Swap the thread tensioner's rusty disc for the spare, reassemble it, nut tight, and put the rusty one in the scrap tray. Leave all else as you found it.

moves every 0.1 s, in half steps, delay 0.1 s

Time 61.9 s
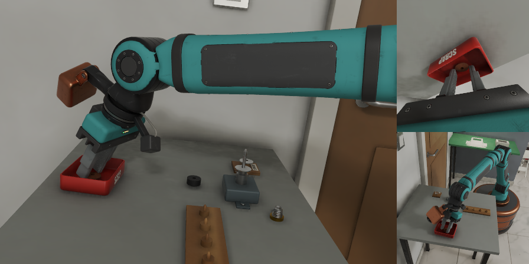C516 R461570407460589520456500410036

hold
hold
hold
R502478498
R506462500500500500509
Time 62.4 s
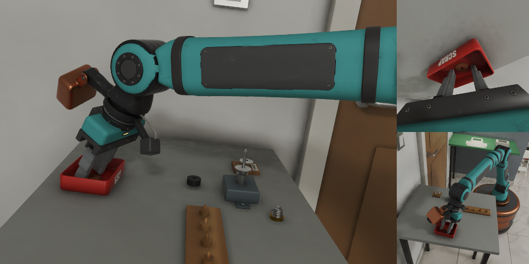C516 R461570407460589520456500410036

R520450507500502500500
R539454517500506500500
R567460531500510500500
R592466542500512500500
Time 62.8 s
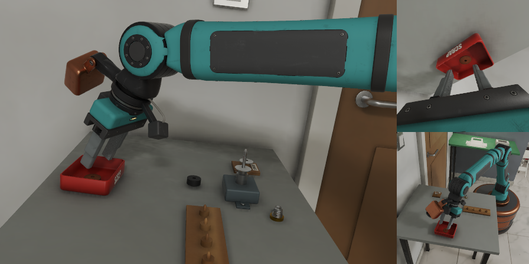C516 R465563409460589521454500411045

R610474548500512500500
R616480552500512500500
R616486550500512500500
R618488552500512498500
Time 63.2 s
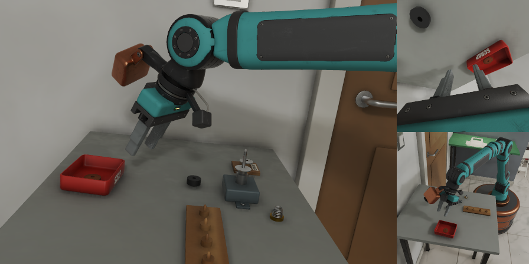C516 R487559419462589524447500415045

R618490552500512498500
R618492552500512498500
R618496552500512500500
R618498552500512500500
